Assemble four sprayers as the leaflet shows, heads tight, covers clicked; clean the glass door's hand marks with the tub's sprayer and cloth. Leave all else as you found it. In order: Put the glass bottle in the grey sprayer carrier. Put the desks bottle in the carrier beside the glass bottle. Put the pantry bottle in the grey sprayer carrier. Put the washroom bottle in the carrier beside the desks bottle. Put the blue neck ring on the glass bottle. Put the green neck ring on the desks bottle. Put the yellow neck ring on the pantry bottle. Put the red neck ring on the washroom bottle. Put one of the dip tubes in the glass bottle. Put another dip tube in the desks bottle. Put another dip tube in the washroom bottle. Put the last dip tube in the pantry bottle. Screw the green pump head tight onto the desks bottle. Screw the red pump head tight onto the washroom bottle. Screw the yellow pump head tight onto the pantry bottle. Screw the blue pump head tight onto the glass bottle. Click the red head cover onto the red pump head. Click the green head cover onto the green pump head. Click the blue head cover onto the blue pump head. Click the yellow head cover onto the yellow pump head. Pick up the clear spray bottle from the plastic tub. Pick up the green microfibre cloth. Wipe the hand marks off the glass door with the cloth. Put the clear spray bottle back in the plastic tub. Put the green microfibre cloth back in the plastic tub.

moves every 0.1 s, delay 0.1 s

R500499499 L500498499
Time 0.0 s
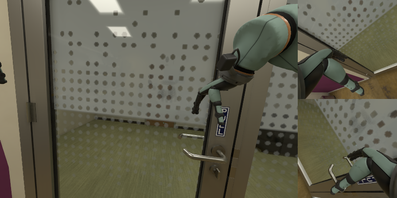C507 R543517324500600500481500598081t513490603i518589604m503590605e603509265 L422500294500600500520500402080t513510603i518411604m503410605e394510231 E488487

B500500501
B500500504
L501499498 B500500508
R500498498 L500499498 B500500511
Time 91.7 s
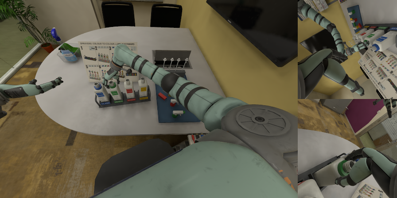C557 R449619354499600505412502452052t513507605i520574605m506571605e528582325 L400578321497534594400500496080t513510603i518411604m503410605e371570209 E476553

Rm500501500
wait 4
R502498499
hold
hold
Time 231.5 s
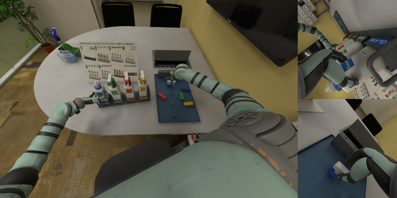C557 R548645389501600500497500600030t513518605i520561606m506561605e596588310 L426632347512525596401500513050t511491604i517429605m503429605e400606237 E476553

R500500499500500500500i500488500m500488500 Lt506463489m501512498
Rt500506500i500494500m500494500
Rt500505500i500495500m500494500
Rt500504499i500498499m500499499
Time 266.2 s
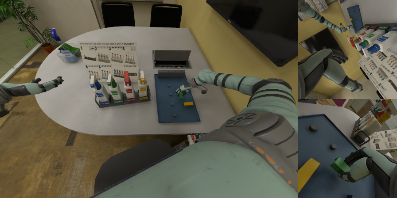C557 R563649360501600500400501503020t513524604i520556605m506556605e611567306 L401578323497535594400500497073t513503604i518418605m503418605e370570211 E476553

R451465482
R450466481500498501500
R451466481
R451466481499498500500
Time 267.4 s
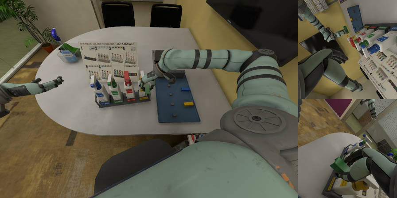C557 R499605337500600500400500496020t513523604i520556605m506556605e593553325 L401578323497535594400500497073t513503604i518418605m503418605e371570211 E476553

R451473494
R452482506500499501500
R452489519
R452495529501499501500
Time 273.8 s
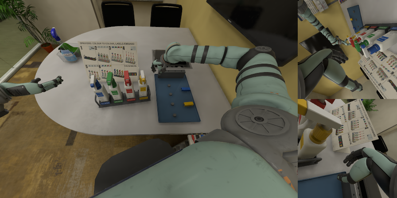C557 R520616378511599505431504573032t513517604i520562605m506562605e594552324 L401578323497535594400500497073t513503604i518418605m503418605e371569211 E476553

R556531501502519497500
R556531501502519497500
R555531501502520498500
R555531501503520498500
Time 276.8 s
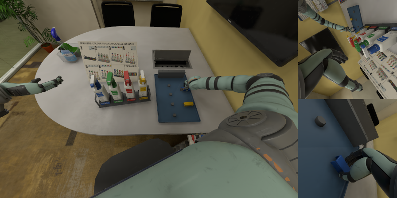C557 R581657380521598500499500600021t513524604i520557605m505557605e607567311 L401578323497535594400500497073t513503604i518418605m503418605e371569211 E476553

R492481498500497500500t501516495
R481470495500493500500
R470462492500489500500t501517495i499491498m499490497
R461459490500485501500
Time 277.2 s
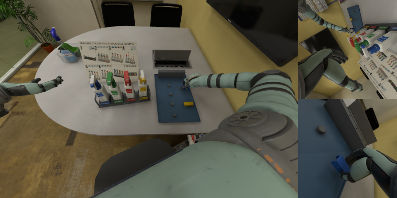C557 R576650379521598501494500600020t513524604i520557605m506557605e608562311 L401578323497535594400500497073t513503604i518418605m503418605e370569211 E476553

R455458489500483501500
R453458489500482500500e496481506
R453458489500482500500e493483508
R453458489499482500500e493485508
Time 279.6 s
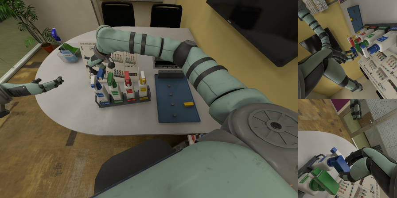C557 R437593350499598520401501488020t513524604i520557605m505556605e533555335 L401579323497535594400500497073t513503604i518418605m503418605e371570211 E476553

R483505496501494502500
R494503499
hold
hold
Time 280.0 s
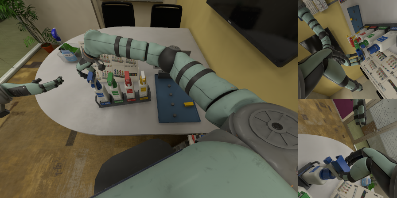C557 R427596348496598520403500477020t513524604i520557605m505556605e522557331 L401579323497535594400500497073t513503604i518418605m503418605e371570211 E476553

hold
hold
hold
R503498499
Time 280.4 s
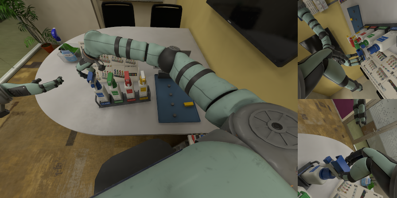C557 R427596348495598521403500478020t513524604i520557605m505556605e522557331 L401579323497535594400500497073t513503604i518418605m503418605e371570211 E476553

hold
hold
hold
hold
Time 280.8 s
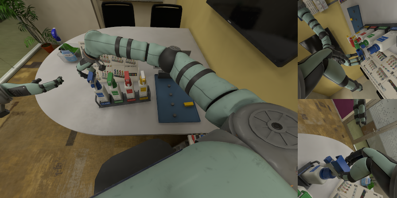C557 R427596348495598521403500478020t513524604i520557605m505556605e523557331 L401579323497535594400500497073t513503604i518418605m503418605e371570211 E476553

R501499501501498499500
R500501502502496499500
R500503502502496499500t500518494i499493498m500491496
R501506501
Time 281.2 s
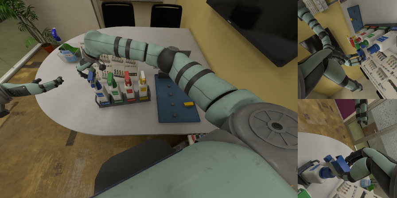C557 R427597349496597522403502474020t513524604i520557605m505556605e522557331 L401579323497535594400500497073t513503604i518418605m503418605e371570211 E476553

R502507500
R502508499
R502508499
R501508499
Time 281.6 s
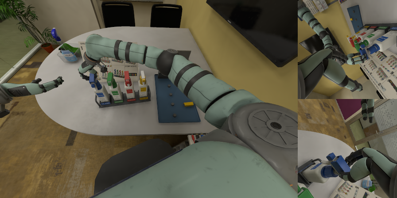C557 R427601349496597523404502473020t512524604i520557605m505556605e521559330 L401579323497535594400500497073t513503604i518418605m503418605e371570211 E476553

R501509499
R502509499
R502511500
R501512501
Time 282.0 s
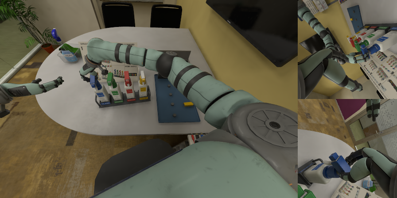C557 R426603350495597523404502473020t511524604i520556605m505556604e520561330 L401579323497534594400500497073t513503604i518418605m503418605e371570212 E476553

R501508502t504518494
R502502501
R502493499
R502485499t502512497i500497500m500493498
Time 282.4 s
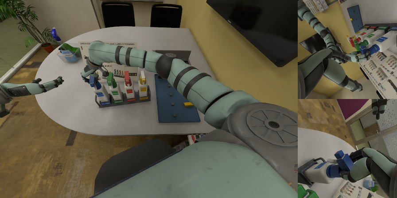C557 R427606349496597523404502473016t512526603i520555604m506555604e521563329 L401579323497535594400500497073t513503604i518418605m503418605e371570211 E476553

R502487499t500503499i500499500m500498499
Rt499498500i500501500m500501500
Rt499497500m500501499
Rt499497500i500503500m500502499
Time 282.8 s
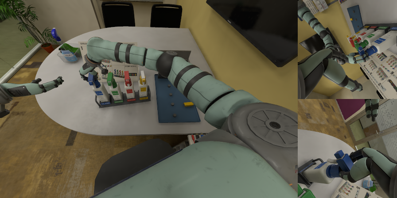C557 R426602349496597523404502473019t512524604i520555605m506557605e521561330 L401579323497535594400500497073t513503604i518418605m503418605e371570211 E476553

Rt500497500i500503500m500503500
Rt500496500i500504500m500504500
Rt500496500i500502500m500503500
Rt500498500m500501500
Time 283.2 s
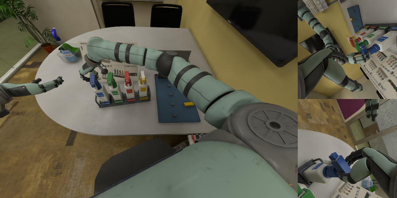C557 R426602349496597523404502473027t512521604i520559605m506560604e521561330 L401579323497535594400500497073t513503604i518418605m503418605e371570211 E476553

Rt500497500i500501500
Rt501498501i500502501m500500501
Rm500501501
R502498499
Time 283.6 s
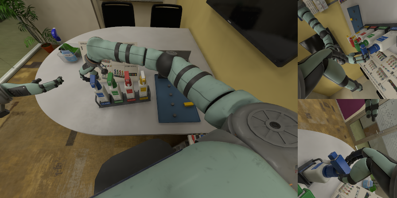C557 R426602349496597523404502473030t512518604i520560605m506561605e521561330 L401579323497535594400500497073t513503604i518418605m503418605e371570211 E476553

Rt501499500i500501500
hold
R502497499
R502489499
R503480499e500487503
R510472495500502500500
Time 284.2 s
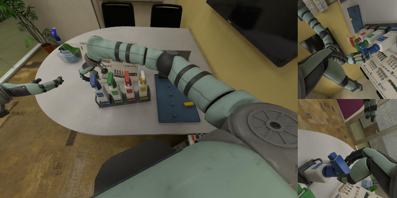C557 R427601349496597523404502473033t513516604i520562605m506562605e521560330 L401579323497535594400500497073t513503604i518418605m503418605e371570211 E476553

R520469490501506500500
R535477482501510499500
R547488476501514499500
R554495473501517499500 L502498499
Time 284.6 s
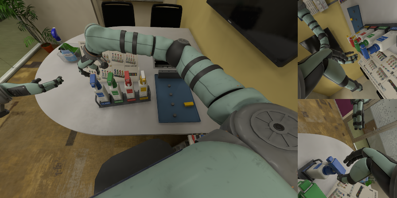C557 R435589345498597525402503482033t513516604i520562605m506562605e532551335 L401578323498535594400500497073t513503604i518418605m503418605e371570211 E476553

R556499473501518499500
R556504477501517498500
R556510483501517498500
R555517492501518498500
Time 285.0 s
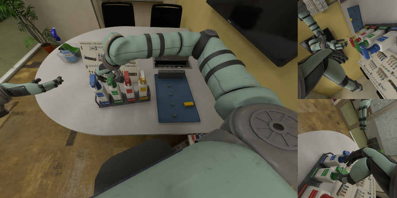C557 R459589334506596527400503508033t513516604i520562605m506562605e552546338 L401578323498535594400500497073t513503604i518418605m503418605e371570211 E476553

R555523499501518498500
R555527504501518498500
R556529506501518498500
R556529506502518498500
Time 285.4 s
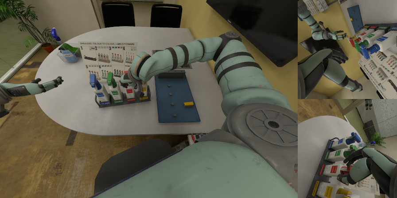C557 R480597333513595527405504531033t513516604i520562605m506562605e570547336 L401578323498535594400500497073t513503604i518418605m503418605e371570211 E476553

R555529506502518498500
R554529506502518498500
R555529506502518498500
R555530506502518498500
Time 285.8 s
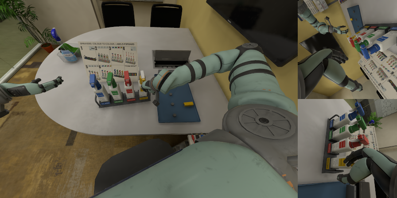C557 R507612336523594524419505559033t513516604i520562605m506562605e587552329 L401578323497535594400500497073t513503604i518418605m503418605e371570211 E476553

R554529506502518498500
R554528506502518499500
R554529506502518499500
R554529507502517498500
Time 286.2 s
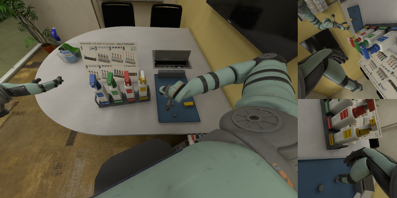C557 R532626339530593519439504579033t513516604i520562605m506562605e602554319 L401578323497535594400500497073t513503604i518418605m503418605e371570211 E476553

R554528507502517498500e515497485
R554528506503518499500
R553527506503518499500
R551526506502517499500
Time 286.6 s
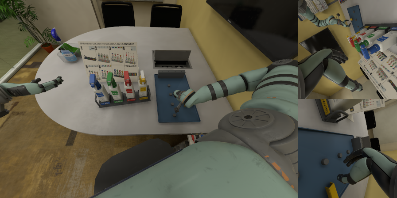C557 R556639342536592513462502593033t513516604i520562605m506562605e610554311 L401578323497535594400500497073t513503604i518418605m503418605e371570211 E476553

R547524506502515499500
R535518504501511499500
R522511502501508499500
R510504501
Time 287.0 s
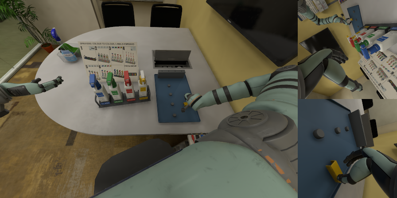C557 R576650345540592506484500599033t513516604i520562605m506562605e613555307 L401578323497535594400500497073t513503604i518418605m503418605e370570211 E476553

R503500500
hold
hold
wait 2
R499499499
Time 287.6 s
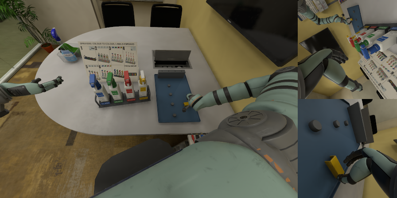C557 R579652345540591505487500599033t513516604i520562605m506562605e613556306 L401578323497535594400500497073t513503604i518418605m503418605e371570211 E476553

R498499499
hold
hold
hold
R501504499
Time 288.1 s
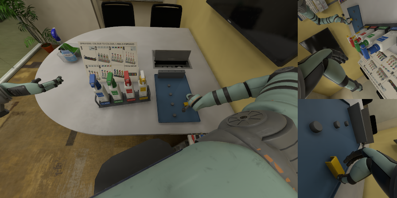C557 R579652345540591506487500599033t513516604i520562605m506562605e613556307 L401578323497535594400500497073t513503604i518418605m503418605e371570211 E476553

R501510499
R500512499
R500511499t500503500i500497500m500497500e496508504
R501506499t500508500i500492500m500491500
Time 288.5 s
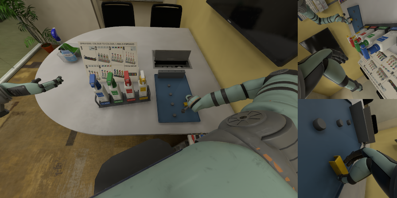C557 R579655345540591505487500599033t513516604i520562605m506562605e612559307 L401578323497535594400500497073t513503604i518418605m503418605e371570211 E476553

Rt500505500i500495500m500496500
R500499499t500506499m499497499
Rt501512497i499495499m499495498
Rt501519494i499492497m499491496
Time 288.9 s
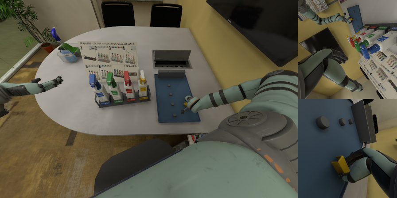C557 R579658345540591505487500599023t513521604i520557605m506557605e611560308 L401578323497535594400500497073t513503604i518418605m503418605e371569211 E476553

R500497499500499500500t501517495i499491497
R497491500500498500500t501517495i499491497m500491497
R492482501500496500500
R482471502500490500500
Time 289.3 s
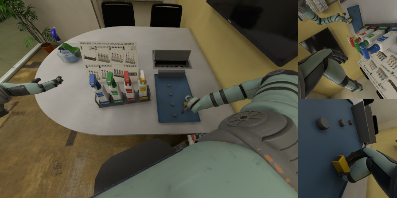C557 R578656345540591506486500599020t513523604i520556605m505556605e611559308 L401578323497535594400500497073t513503604i518418605m503418605e370570211 E476553

R472463504500483500500
R463460505500479500500
R458460506500476500500
R456460506500474500500
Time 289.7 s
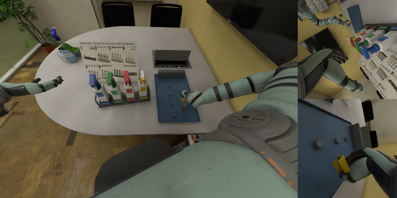C557 R566641347538591515463500593020t513523604i520556605m506556605e612551308 L401578323497535594400500497073t513503604i518418605m503418605e370570211 E476553

R455459507500474500500
R456459507500474500500
R456459507500474501500
R456459507500474501500e491482508
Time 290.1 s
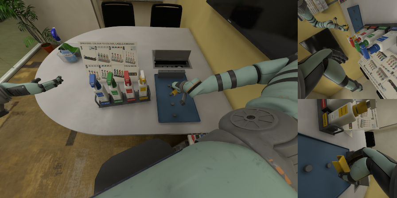C557 R546624351530591529430500571020t513523604i520556605m506556605e611543309 L401578323497535594400500497073t513503604i518418605m503418605e371570211 E476553

R456459507500474501500
R456459507499474501500
R455460508499474500500
R454464508500474501500
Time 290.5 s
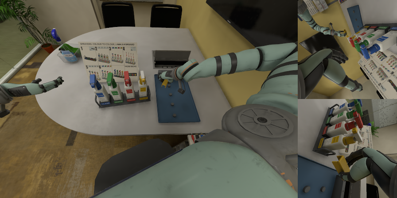C557 R528609354518591537410500543020t513523604i520556605m506556605e606537313 L401579323497535594400500497073t513503604i518418605m503418605e371570211 E476553

R452471508500475501500
R453482509500476501500
R456493508500479501500
R468500505501485501500
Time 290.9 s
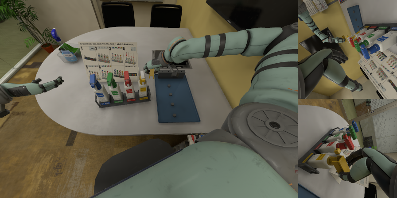C557 R507595358503591540400501505020t513523604i520556605m506556605e595534323 L401579323497535594400500497073t513503604i518418605m503418605e371570211 E476553

R482502503501491500500
R493501501
hold
R501499498500500501500
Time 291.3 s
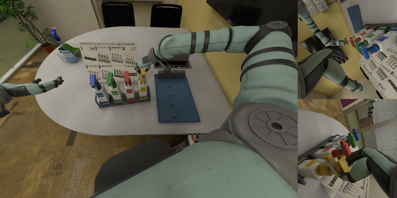C557 R494596361495591540401501485020t513523604i520556605m506556605e587536328 L401579323497535594400500497073t513503604i518418605m503418605e371570211 E476553

R501499499
hold
hold
R500500500501499500500
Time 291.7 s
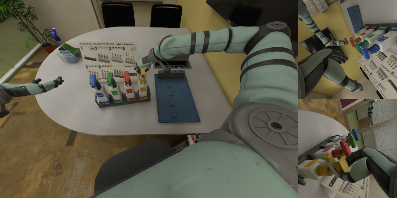C557 R494596361494591540401500485020t513523604i520556605m506556605e587536328 L401579323497535594400500497073t513503604i518418605m503418605e371570211 E476553

R500501502502498500500
R500503502
R501506500
R501508499
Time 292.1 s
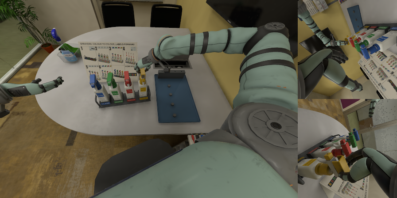C557 R494597362493591542401500483020t513523604i520556605m506556605e587537328 L401579323497535594400500497073t513503604i518418605m503418605e371570211 E476553

R501508499
R501508499501500500500
R500508499
R500508499
